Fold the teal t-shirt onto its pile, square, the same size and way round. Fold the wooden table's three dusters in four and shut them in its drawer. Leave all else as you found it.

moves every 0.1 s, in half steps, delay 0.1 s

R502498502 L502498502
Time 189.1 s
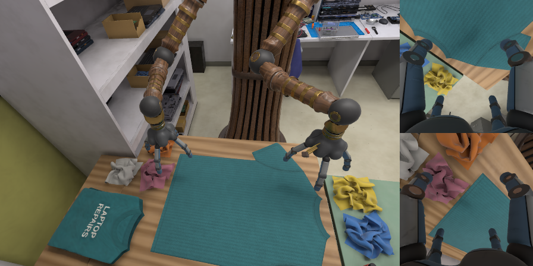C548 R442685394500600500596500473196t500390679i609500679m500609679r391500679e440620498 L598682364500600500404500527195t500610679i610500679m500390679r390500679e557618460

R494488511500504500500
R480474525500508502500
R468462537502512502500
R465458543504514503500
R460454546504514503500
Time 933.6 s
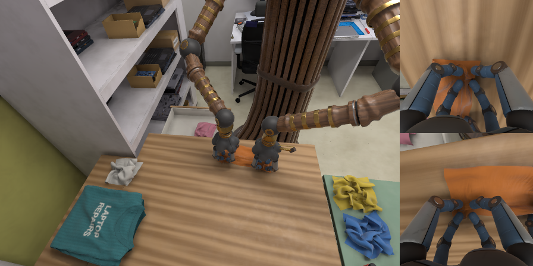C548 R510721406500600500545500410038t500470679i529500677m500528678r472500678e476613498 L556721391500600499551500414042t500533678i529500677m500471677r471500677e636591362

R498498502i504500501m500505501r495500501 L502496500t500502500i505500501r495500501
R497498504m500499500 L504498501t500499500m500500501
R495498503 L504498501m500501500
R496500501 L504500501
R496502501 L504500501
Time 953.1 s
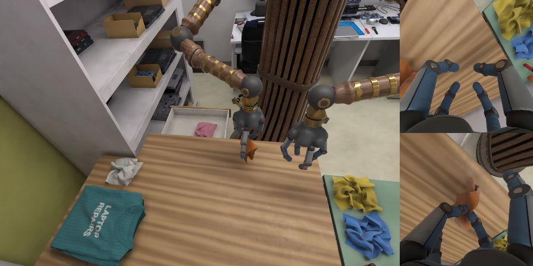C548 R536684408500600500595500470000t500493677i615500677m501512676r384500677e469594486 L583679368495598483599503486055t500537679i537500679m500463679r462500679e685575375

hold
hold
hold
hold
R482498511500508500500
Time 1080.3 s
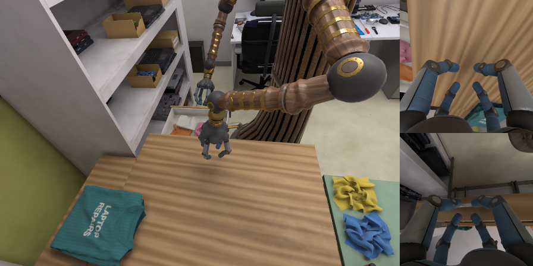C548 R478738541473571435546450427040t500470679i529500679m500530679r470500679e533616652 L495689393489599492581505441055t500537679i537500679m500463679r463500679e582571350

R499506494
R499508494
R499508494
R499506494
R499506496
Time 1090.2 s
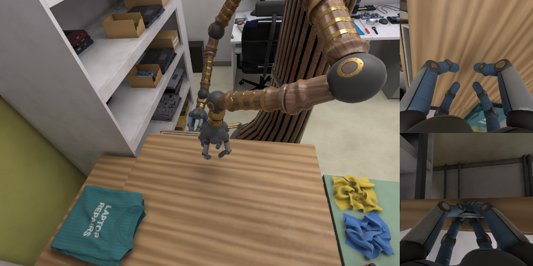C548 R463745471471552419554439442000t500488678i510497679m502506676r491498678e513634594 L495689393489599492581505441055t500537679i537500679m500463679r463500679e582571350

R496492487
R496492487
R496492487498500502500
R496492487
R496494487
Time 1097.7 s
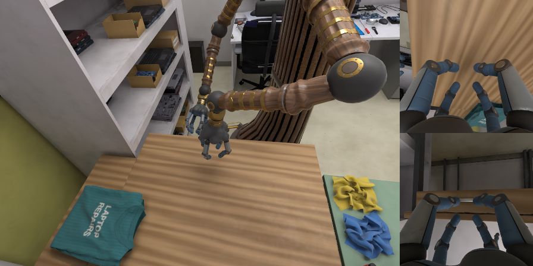C548 R465737471470548418555438444051t500465679i535500679m500535679r465500679e517635602 L495689393489599492581505441055t500537679i537500679m500463679r463500679e582571350

hold
R501498504
hold
hold
R502498502
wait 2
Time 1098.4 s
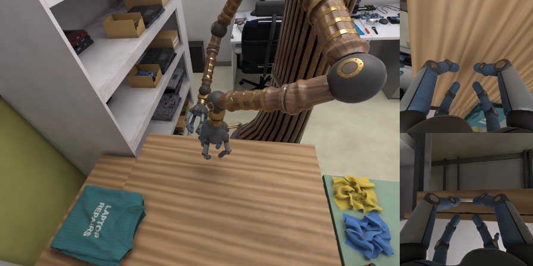C548 R465737471470548418555438444051t500465679i535500679m500535679r465500679e517635603 L495689393489599492581505441055t500537679i537500679m500463679r463500679e582571350

R503494507t500494500i505500500m500505500r494500500 L502496502t500506500i506500500m500494500r494500500
R502492511502500500500t500489500i511500500m500511500r489500500 L501494504t500511500i512500500m500489500r488500500
R502490511t500484500i516500500m500516500r484500500 L503494505t500516500i516500500m500484500r484500500
R504490511502500498500t500483500i518500500m500518500r482500500 L504494503t500517500i518500500m500482500r482500500
R504490513t500483500i518500500m500518500r482500500 L502494502t500517500i518500500m500482500r482500500
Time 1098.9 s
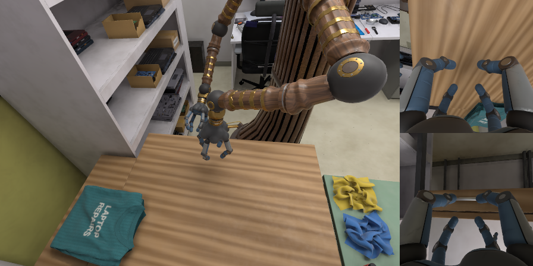C548 R465735473470549418555439443077t500451679i547500679m500547679r453500679e518635605 L495689393489599492581505441081t500551679i550500679m500450679r450500679e582570350

R506490513t500483500i518500500m500518500r482500500 L501494504t500517500i519500500m500482500r482500500
R506492515502500500500t500483500i518500500m500518500r482500500 L503492505t500517500i518500500m500482500r482500500
R504490513502500498500t500483500i519500500m500519500r481500500 L503492505t500517500i518500500m500481500r481500500
R504490515502500498500t500483500i519500500m500519500r481500500 L503492505t500517500i518500500m500481500r481500500
R504488515502500498500t500483500i518500500m500518500r482500500 L502494502t500517500i518500500m500482500r482500499
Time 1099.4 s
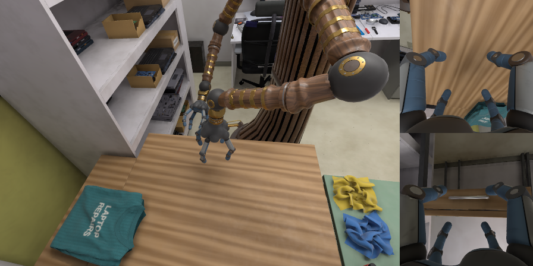C548 R466733476471551419554439442132t500424679i575500679m500575679r424500679e521635610 L496687394488599492581505441137t500579679i578500679m500422679r422500680e582570350

R506488515502500498500t500483500i518500500m500518500r482500500 L502494502t500517500i518500500m500482500r482500499
R506488515502500500500t500485500i518500500m500518500r482500500 L501492504t500517500i518500499m500482499r482500499
R505490517504500501500t500483499i518500499m500518499r482500499 L503492505t500515500i518500499m500483499r483500499
R505488517t500486499i514500499m500514499r486500499 L504492503r489500500
R505488517502500498500t500491500 L502492502t500506500
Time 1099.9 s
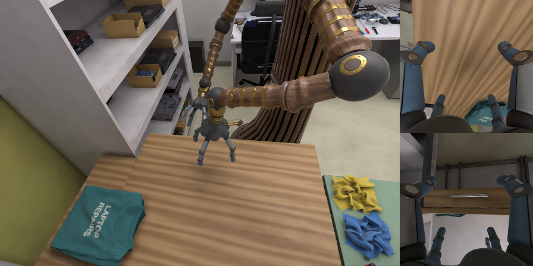C548 R467730481471554421554441440189t500396679i604500679m500604679r396500679e524635615 L496686394489599492581505441193t500606679i607500679m500393679r393500678e582569350

R505488517502500498500t500496500i503500500m500503500r497500500 L501492504
R503488519504500499500t500499500 L501492504t500501500
R505488517 L503490505
R505488519502500498500 L503490505
R505488519502500498500e510498516 L501492504
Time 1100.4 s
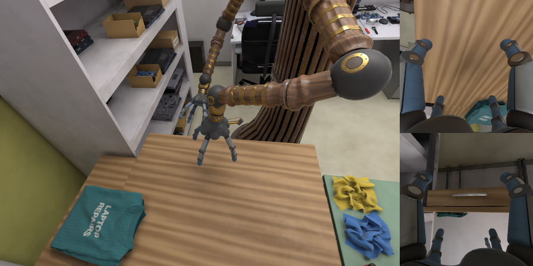C548 R468727485472557423553442438196t500390679i610500679m500610679r390500679e527634620 L496684394489599492581505441195t500610679i610500678m500390678r390500679e582568350

R505486519504500499500e510498514 L501492504
R505486517e506496515 L503492507
R503486519502500498500e504496515 L503492505
R505488519502500498500e506496515 L501492504
R505488519502500498500e504494515 L501490504
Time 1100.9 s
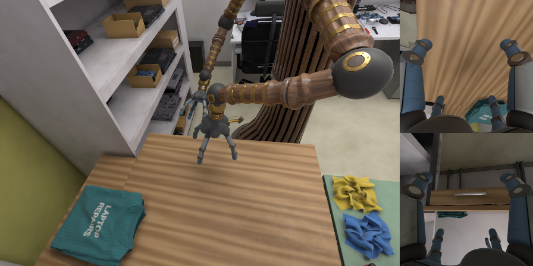C548 R469724490472559425552443436196t500390679i610500679m500610679r390500679e531634625 L496682395488599492581505441195t500610679i610500678m500390678r391500679e583567349

R505488519504500499500e502494514 L503490505
R505486517 L504492503
R505486517502500498500 L504492503
R505488519504500499500 L503492505
R505488519 L503492505
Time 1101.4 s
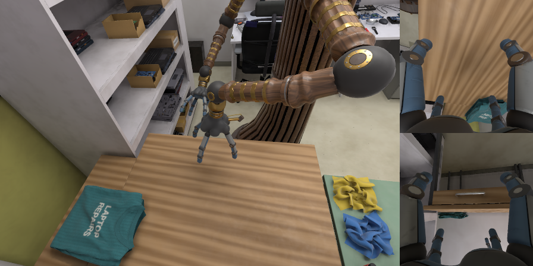C548 R470721495473562427551445434196t500390679i610500679m500610679r390500679e533633630 L496680396488599492581505441195t500610679i610500678m500390678r391500679e583566349

R505488517502500498500 L501492504
R505488519502500498500 L501490504
R505488517502500498500 L503492505
R505488517504500499500 L503492505
R505488517 L502492502
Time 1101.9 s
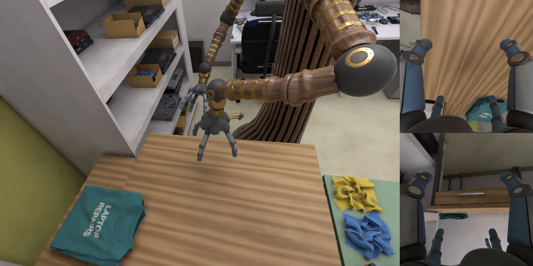C548 R471718499474565429550446432196t500390679i610500679m500610679r390500679e535631634 L496679396489599492581505441195t500610679i610500678m500390678r391500679e583565349

R503488517502500500500 L502492502
R503488517502500498500 L503492505
R506488515502500498500 L503492505
R506490515 L501492504
R503490517504500501500 L501492504
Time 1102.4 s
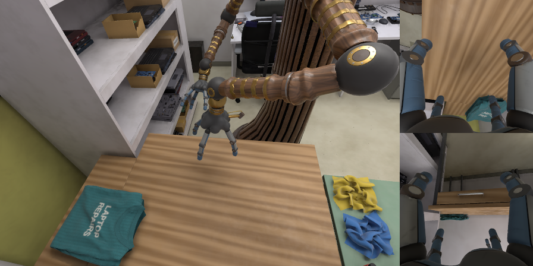C548 R472715504474567431550448431196t500390679i610500679m500610679r390500679e536629638 L497677397489599492581505441195t500610679i610500678m500390678r391500679e583564349

R504490515504500499500 L501492504
R506490513 L501494504
R504490515502500498500 L501494504
R504490513e503494507 L503494505
R504492513e503496507 L504494503
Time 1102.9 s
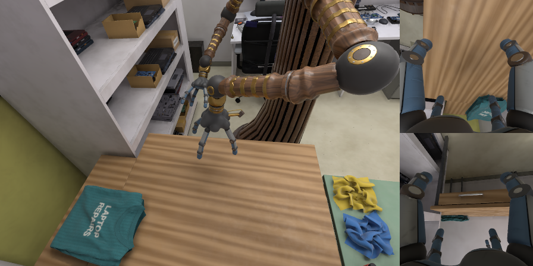C548 R473713507474569433549449429196t500390679i610500679m500610679r390500679e537627641 L497675397488599492581505441195t500610679i610500678m500390678r391500679e583564349

R504492513502500500500 L504494503
R504492511 L502494502
R502492511502500498500 L502494502
hold
R501498504
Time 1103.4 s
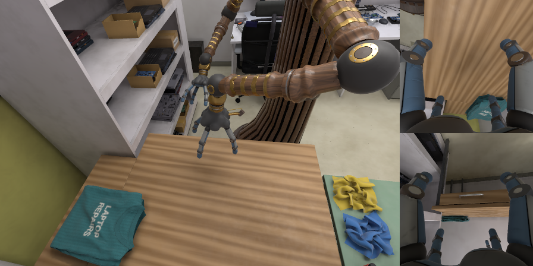C548 R473711510475571434548450428196t500390679i610500679m500610679r390500679e538626643 L497674398488599492581505441195t500610679i610500678m500390678r391500679e583563348

hold
hold
hold
hold
L501498504
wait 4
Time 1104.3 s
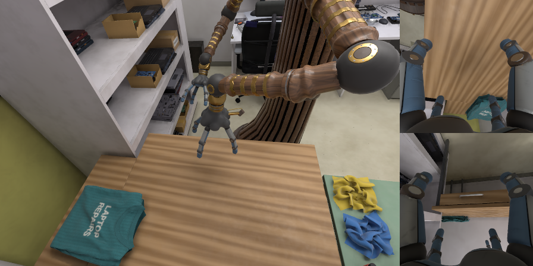C548 R473711510475571434548450428196t500390679i610500679m500610679r390500679e538626643 L497674398489599492581505441195t500610679i610500678m500390678r391500679e583563348

hold
hold
hold
hold
hold
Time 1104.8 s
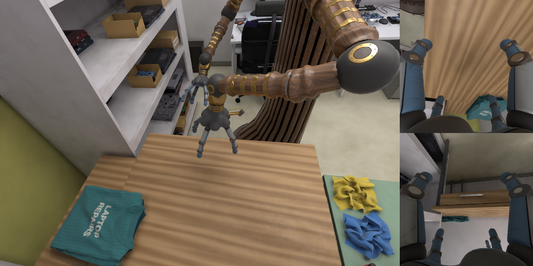C548 R473711510475571434548450428196t500390679i610500679m500610679r390500679e538626643 L497674398489599492581505441195t500610679i610500678m500390678r391500679e583563348

done
